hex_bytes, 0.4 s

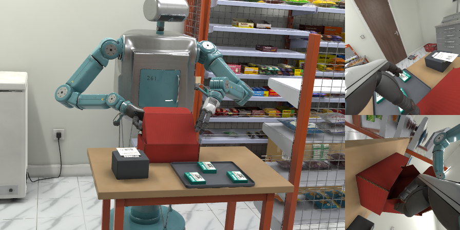R -76 546 1935, 21 32 -92, 98 -6 21, 0, tips 15 30 124, 21 43 123, 5 45 124. L 139 506 1856, -38 92 -13, -2 13 99, 96, tips 15 9 124, 21 -102 125, 4 -102 126. Base. Camera 1462, 2 24 97, 100 -7 0

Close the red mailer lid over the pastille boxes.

800800800800800800FFF80080080080080080080080080096F78F9E136BB1E3A6000800800800800800800800800800800800800
